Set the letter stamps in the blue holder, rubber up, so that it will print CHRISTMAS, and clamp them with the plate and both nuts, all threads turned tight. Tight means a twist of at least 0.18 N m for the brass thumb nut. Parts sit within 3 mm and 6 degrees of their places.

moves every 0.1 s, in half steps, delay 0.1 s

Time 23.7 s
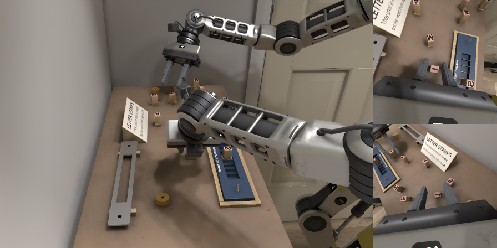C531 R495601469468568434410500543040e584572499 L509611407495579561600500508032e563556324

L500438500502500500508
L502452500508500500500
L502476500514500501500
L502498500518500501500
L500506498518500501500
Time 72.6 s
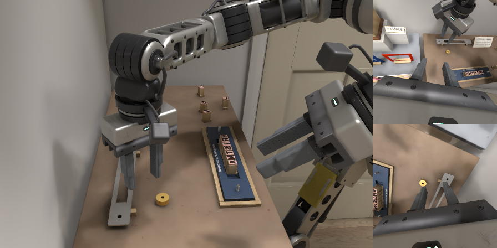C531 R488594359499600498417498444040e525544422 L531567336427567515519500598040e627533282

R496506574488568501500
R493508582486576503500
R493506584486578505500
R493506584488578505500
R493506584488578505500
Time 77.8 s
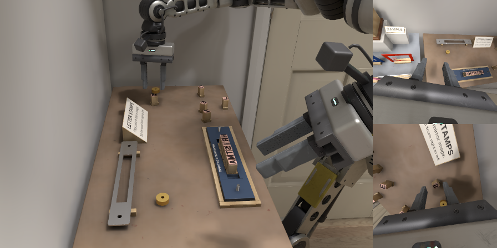C531 R483603468500600494400500493040e544542508 L531567336427567515519500598040e627533282

R500500504508460502500
R500500502504478502500
hold
hold
hold
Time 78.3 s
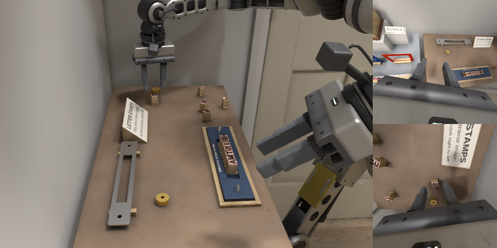C531 R483603469500600500405500468040e544542508 L531567336427567515519500598040e627533282

hold
hold
R500500502
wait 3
R500512500
R500526500
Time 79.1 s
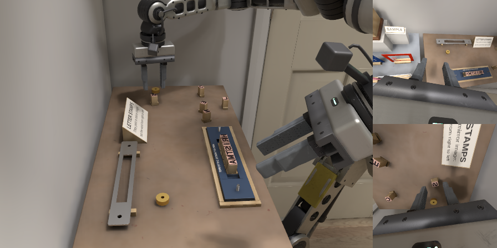C531 R483603469500600500405500468040e544542508 L531567336427567515519500598040e627533282

R500540498
R500544498e496506496
R500538498
R498522500500500500500
R500510500
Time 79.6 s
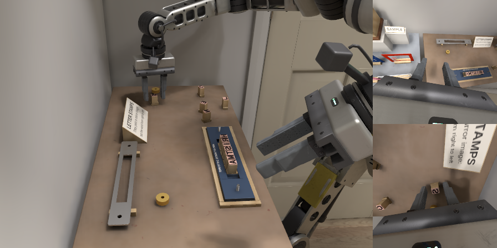C531 R483612469500600500405500468040e543545506 L531567336427567515519500598040e627533282

R500504500500500500474
hold
hold
hold
R500496500
R500480500
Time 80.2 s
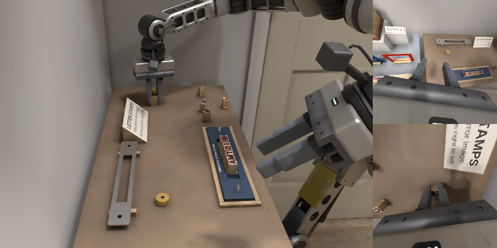C531 R483613469500600500405500468017e543545506 L531567336427567515519500598040e627533282

R500460498
R505438490
R513428477500502500500
R529444450500504500500
R546472422500506498500
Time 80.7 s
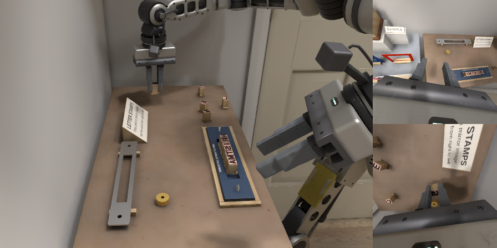C531 R485600465499600500405499469017e543541507 L531567336427567515519500598040e627533282

R553492405500508498500
R556498401500508500500
R558500399500508500500
R558502399500508500500
R558502399498508498500
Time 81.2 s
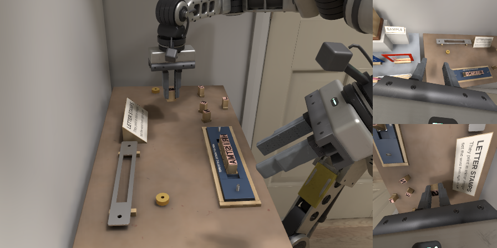C531 R500597440500600500403500476017e537548499 L531567336427567515519500598040e627533282

R558500399498508498500
R558500399500508500500
R556500401500508500500
R556500401500508500500e467524414
R558500399500508500500e467510412
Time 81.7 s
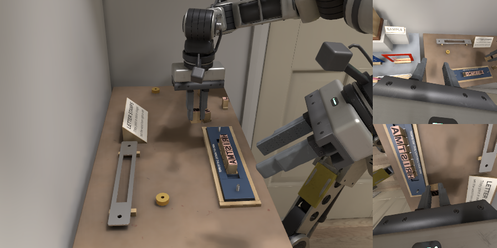C531 R517598410500600500401500484017e528557479 L531567336427567514519500598040e627533282

R558502399498508500500e467492410
R556506401498508500500e473490408
R549514413500508500500e487508411
R542522426500506500500
R527518455
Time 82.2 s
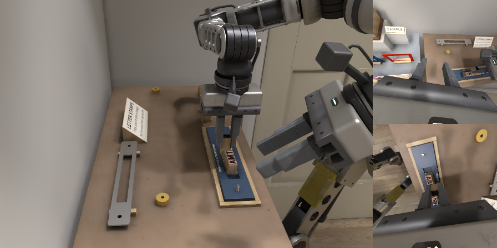C531 R530600387500600501400500490017e523558456 L531567336427567514519500598040e627533282

R511508481498502500500
hold
hold
hold
R498504500500496500500
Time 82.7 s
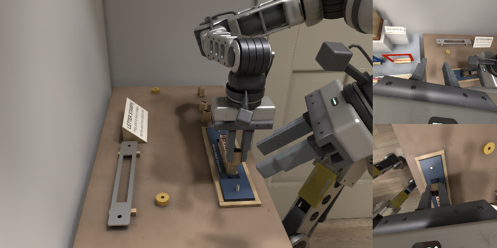C531 R532602383500600500400500492017e523559453 L531567336427567515519500598040e627533282

R498512498500492500500
R498526500
R500536500500498500500
R500536500
R500530500
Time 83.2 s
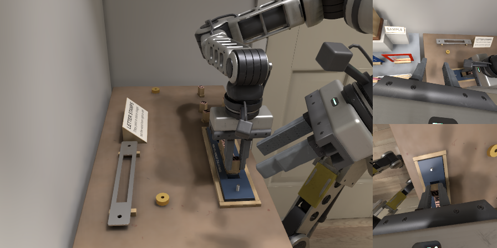C531 R532608383500600500401500488017e524562454 L531567336427567515519500598040e627533282

R500522500
R500516500
hold
hold
R500500500
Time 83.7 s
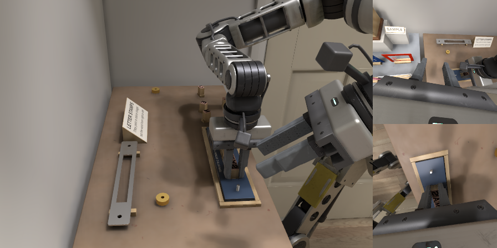C531 R532612383500600500401500488017e524563454 L531567336427567515519500598040e627533282

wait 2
R500496500
R500490500
R498484500
R498482500
R500486500
hold
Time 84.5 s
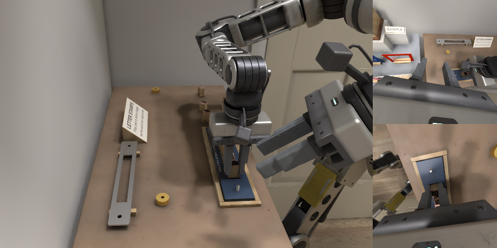C531 R532609383500600500401500488017e524562454 L531567336427567515519500598040e627533282

hold
hold
R500492500
R500486500
R494476500
R482470499
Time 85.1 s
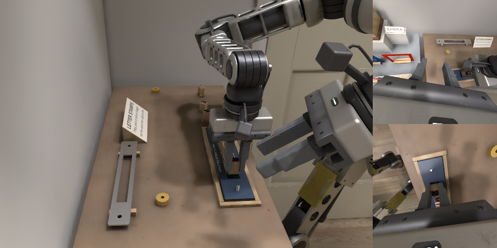C531 R532606383500600500401500488017e523561454 L531567336427567515519500598040e627533282

R450468499
R422470498
R414476497
R426488498
R454516497
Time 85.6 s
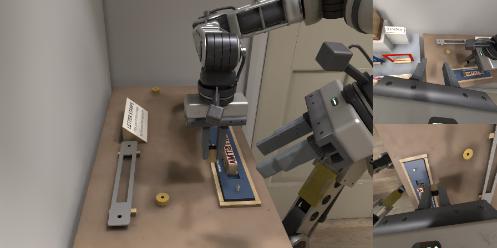C531 R515599382500600500401500488017e521555453 L531567336427567515519500598040e627533282

R482544499
R496556500
R498550500
R500536500
R502522500
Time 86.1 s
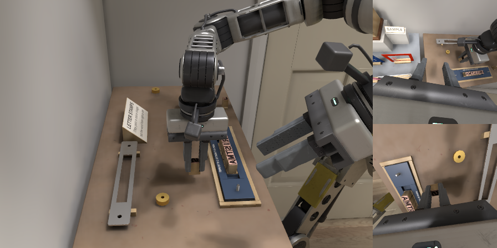C531 R511610382500600500401500488017e523559453 L531567336427567515519500598040e627533282

R502512500
R500506500
hold
hold
hold
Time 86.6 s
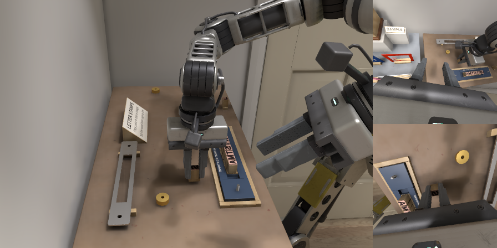C531 R511612382500600500401500488017e523560453 L531567336427567515519500598040e627533282

R500500500500500500515
hold
hold
hold
R500492500 L495506510500506500500
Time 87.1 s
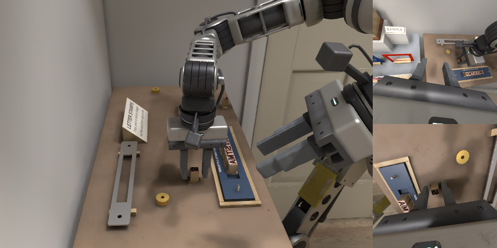C531 R511612382500600500401500488032e523560453 L531567336427567515519500598040e627533282

R500476500 L489516525500518500500
R500458502 L479534549500534500500
R498444506 L468552572500552500500
R492446528500500500508 L461562588500564498500
R483460557 L461566592498568498500
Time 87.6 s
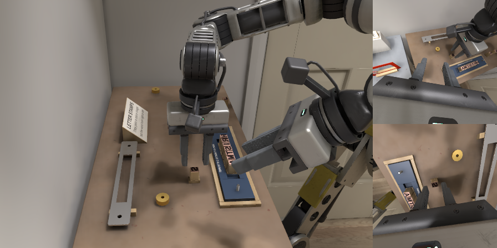C531 R510601384499600500401499488041e521555455 L524577351438567540553499585040e616537286

R475474585 L463566594498570500500
R470480601500498498500 L463566592498570500500
R470484606 L465562588500568502500
R472484603502498500500 L467560584500568502500
R477488587 L472554573500560502500
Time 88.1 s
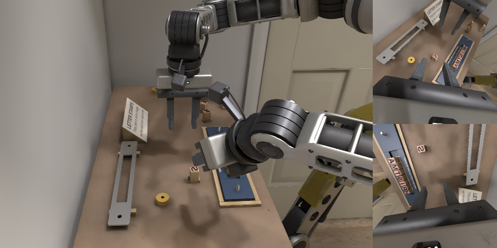C531 R503595410500600500401500487040e525550478 L514595375474568568593499536040e593552305

R483492559 L479540555500544502500
R490496532 L486526533498526502500
L493512512498512502500
R500498502500500500500
L498500498
